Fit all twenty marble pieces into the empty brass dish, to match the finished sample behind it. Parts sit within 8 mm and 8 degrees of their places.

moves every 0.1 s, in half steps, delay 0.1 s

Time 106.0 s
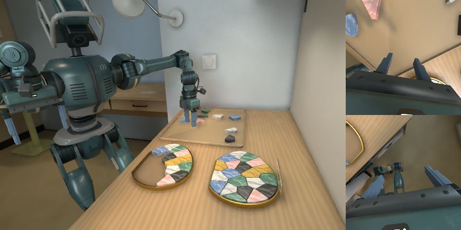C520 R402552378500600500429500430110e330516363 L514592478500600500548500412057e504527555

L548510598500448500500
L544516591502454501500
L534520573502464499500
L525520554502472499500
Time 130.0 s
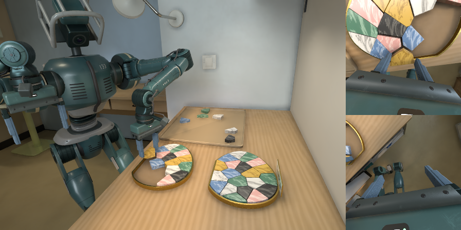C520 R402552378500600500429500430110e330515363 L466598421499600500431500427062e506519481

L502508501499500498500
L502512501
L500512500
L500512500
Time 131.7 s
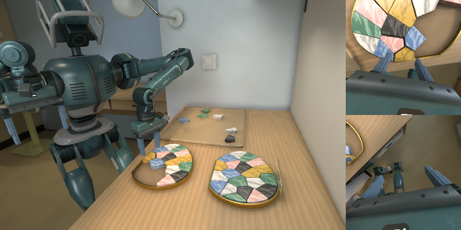C520 R402552378500600500429500430110e330516363 L469594425500600500429500430061e508517485

L554486562500526500500e526492581
L570496580500532500500e527500604
L579500591500538500500e522506620
L582500594502538501500e513510623
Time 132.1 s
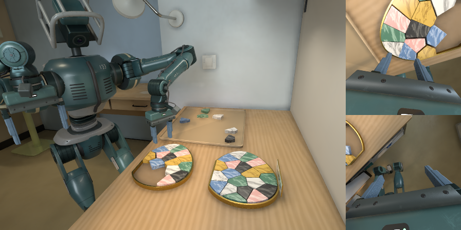C520 R402552378500600500429500430110e330516363 L484592441500600500414500449061e514516508

L584500595502538501500e501510621
L582500594500540500500
L582500596500540500500
L584500595502540499500
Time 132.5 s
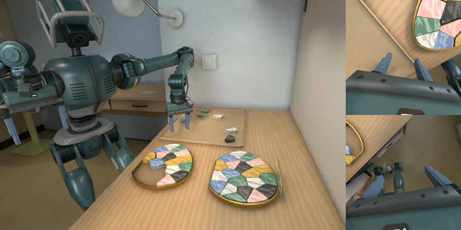C520 R402552378500600500429500430110e330516363 L503592462499600499403499477061e512520536

L584502595502540499500
L584502595500538500500
L584500595500538500500
L584500595502540499500
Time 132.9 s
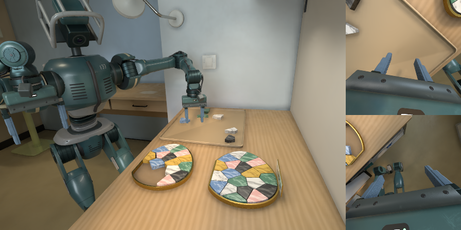C520 R402552378500600500429500430110e330516363 L522592483499600500400499507061e504527556

L584500595502540499500
L584500595501540498500
L582502594501538498500
L580510589500536500500
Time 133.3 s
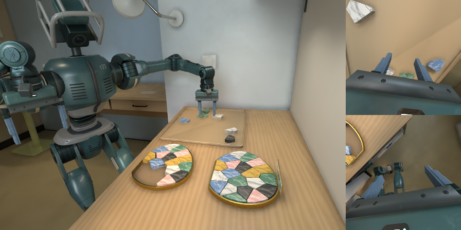C520 R402552378500600500429500430110e330516363 L540593504500600500407500536061e497531565

L572516578500534500500
L559520562501528498500
L543520544501520498500
L527516527501512498500
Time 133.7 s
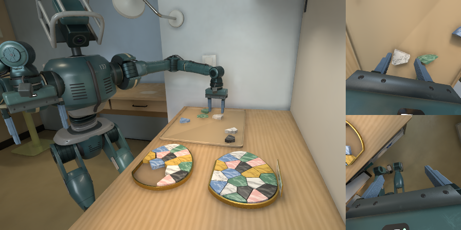C520 R402552378500600500429500430110e330516363 L553597519499600500416499555061e496531566

L515512513501506498500
L507508504
hold
hold
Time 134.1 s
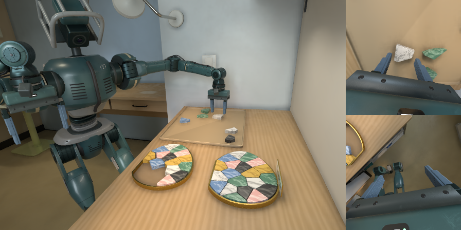C520 R402552378500600500429500430110e330516363 L555599520500600500418500557061e496531566

hold
hold
L498514499
L496526499502500499500
L497522497
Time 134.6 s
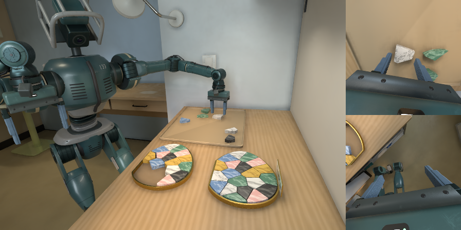C520 R402552378500600500429500430110e330516363 L555602520500600501418500557061e497531566

L499512498500502500496
hold
L499502502500500500496
hold
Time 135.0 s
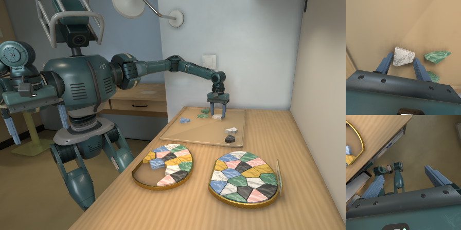C520 R402552378500600500429500430110e330516363 L554603520500600501418500558053e497531565

L500500500500500500496
hold
L500500500500500500496
hold
L500498500
L500486500
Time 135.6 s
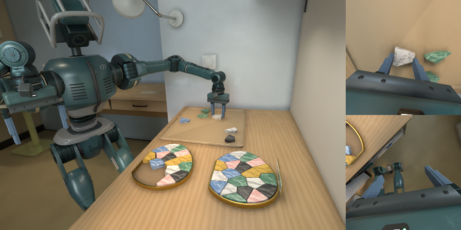C520 R402552378500600500429500430110e330516363 L554603520500600501418499558050e497531565

L499470498
L490462486500504500500
L479460473500508500500
L464466454500514500500
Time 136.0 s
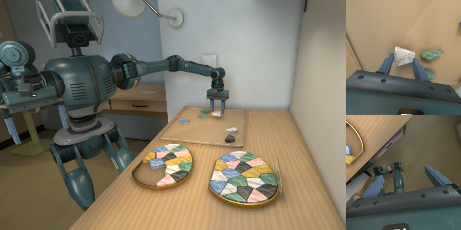C520 R402552378500600500429500430110e330516363 L552596517501600501420500560050e496531566

L449476434500520500500
L437488418500524500500
L428498407499528502500
L423500403499530502500
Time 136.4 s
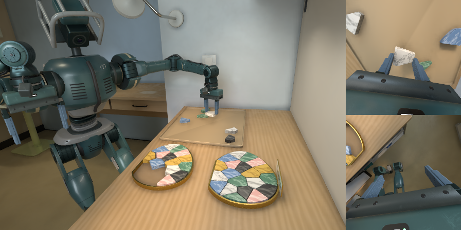C520 R402552378500600500429500430110e330516363 L538593500501600501432500573050e499530563

L423500403499530502500
L423500401499530502500e535482446
L423500401499530502500e538480436
L423500403500530500500e538480424
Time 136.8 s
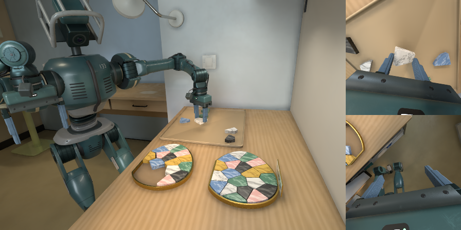C520 R402552378500600500429500430110e330515363 L521593478500600501451499587050e507527551

L423500403498530499500e535482412
L425498402498530501500
L425498402499530502500
L423498403500530500500
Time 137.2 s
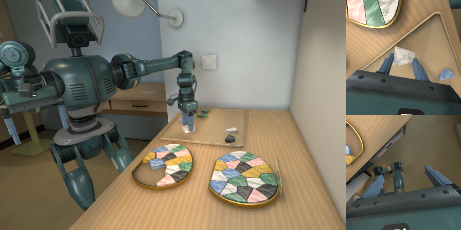C520 R402552378500600500429500430110e330516363 L504593457501600501472499596050e514524530

L423500403500530500500e512488386
L423500403499530502500e501492381
L425500402498530501500e490494382
L425500404498530501500
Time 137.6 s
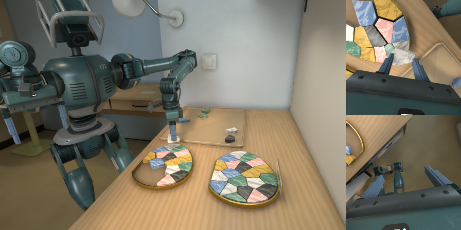C520 R402552378500600500429500430110e330516363 L486593435500600501496499600050e514522503

L425498404500528500500
L427504409500528500500
L435510418498526501500e460506406
L449516434498520501500
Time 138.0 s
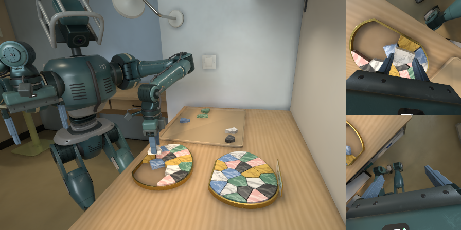C520 R402552378500600500429500430110e330516363 L470594415500600501517499599050e506523479

L465516452498514499500
L480516471498508499500
L490514486500504500500
L495508494500502500500
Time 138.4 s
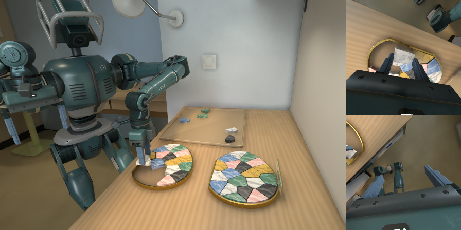C520 R402552378500600500429500430110e330516363 L464597408500600501524499597050e501526471

hold
hold
hold
L502504501498500499500
L501508502
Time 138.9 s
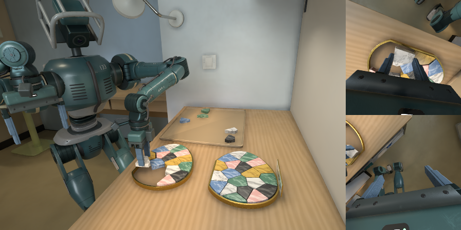C520 R402552378500600500429500430110e330516363 L464598408501600500525500597050e501526471

L501510502
L502512501
L501512504
L498512506500498500500
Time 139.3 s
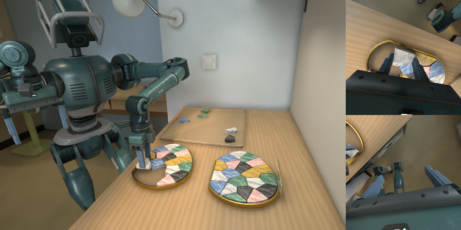C520 R402552378500600500429500430110e330516363 L464601408501600500525500597050e501527471

L499508504
L499504502500500500510
L500500500500500500506
hold
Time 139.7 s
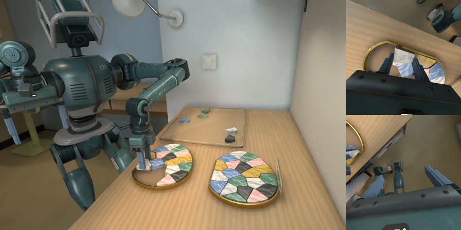C520 R402552378500600500429500430110e330516363 L464602409501600500524500597056e502528471

hold
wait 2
L500486500
L501470502498500501509
L505462516498498501500
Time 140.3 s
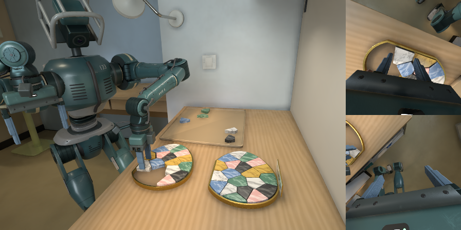C520 R402552378500600500429500430110e330516363 L464600409500600499524500597056e502527472

L511462533500496500500
L519472554502492501500e523474547
L527488575502488501500
L536496595500486500500
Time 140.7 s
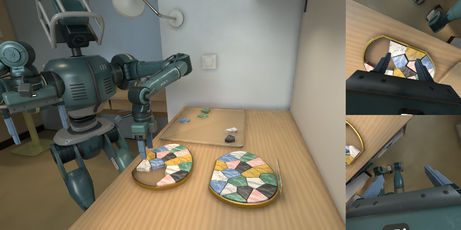C520 R402552378500600500429500430110e330516363 L467593418500600499519501598065e508522483

L540500608500484500500
L540500615502482501500
L542500615502482501500e518498625
L543502613500482500500e507498634
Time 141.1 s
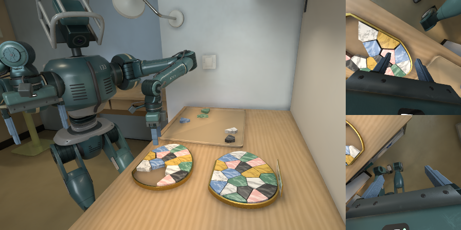C520 R402552378500600500429500430110e330516363 L476592442500600499506501600065e515522510

L542502615502482501500
L542500615502482501500
L543500613502482499500
L542502615502482499500
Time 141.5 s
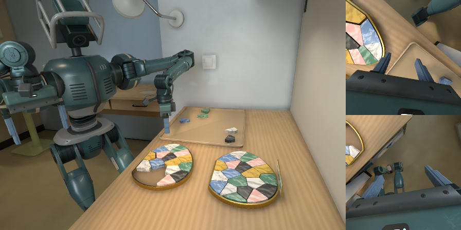C520 R402552378500600500429500430110e330516363 L486592467500600498492502600065e510525542

L542502615502484501500
L542500615502484501500
L543502613502482499500
L540510608502482499500
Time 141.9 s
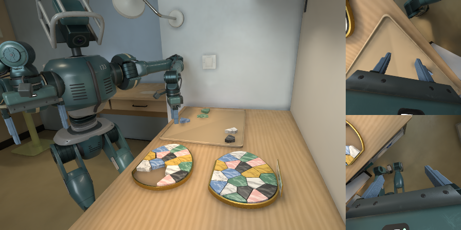C520 R402552378500600500429500430110e330516363 L495592492500600499479501598065e492533571

L536518601502486501500e405530571
L530520580502488501500e424524550
L524520559500490500500
L516518536
